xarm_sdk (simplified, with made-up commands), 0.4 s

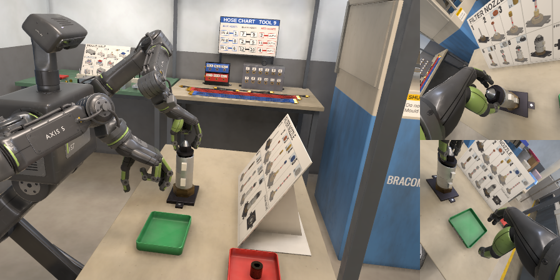R 376 -231 176, 0 0 -100, 92 39 0, 69, tips 15 5 124, 24 89 126, 6 88 125, -10 41 66, -21 39 60. L 431 39 183, 1 0 -100, -82 -57 0, 47, tips 15 -16 124, 24 -78 126, 6 -78 126, -10 -41 66, -21 -39 60. Base. Camera 581 -942 572, -7 94 -35, 99 10 6
right.set_servo_cartesian([376.1, -231.2, 175.7, -179.8, 0.1, 112.8])
right.set_gripper_position(607)
right.move_thumb(15.0, 5.0, 124.3)
right.move_index(24.1, 88.7, 125.6)
right.move_middle(5.8, 88.5, 125.5)
right.move_ring(-9.8, 40.6, 65.9)
right.move_little(-21.4, 39.1, 59.7)
left.set_servo_cartesian([431.2, 39.2, 182.7, -179.8, -0.3, -55.4])
left.set_gripper_position(418)
left.move_thumb(15.5, -15.8, 124.2)
left.move_index(24.2, -78.0, 125.5)
left.move_middle(5.9, -78.1, 125.5)
left.move_ring(-9.5, -40.5, 65.6)
left.move_little(-20.9, -39.4, 59.7)
base.move(0.0, 0.0, 0.0)

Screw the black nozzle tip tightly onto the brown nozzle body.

right.set_servo_cartesian([376.2, -231.1, 176.0, -179.9, 0.1, 112.8])
right.set_gripper_position(605)
right.move_thumb(14.7, 4.8, 124.3)
right.move_index(24.2, 88.5, 125.6)
right.move_middle(5.8, 88.3, 125.5)
right.move_ring(-9.8, 40.2, 65.5)
right.move_little(-21.2, 38.7, 59.7)
left.set_servo_cartesian([430.3, 38.4, 183.1, -179.7, -0.4, -2.8])
left.set_gripper_position(420)
left.move_thumb(15.3, -15.4, 124.9)
left.move_index(25.1, -78.0, 125.6)
left.move_middle(5.9, -78.0, 125.5)
left.move_ring(-9.6, -40.6, 64.8)
left.move_little(-21.5, -39.5, 59.0)
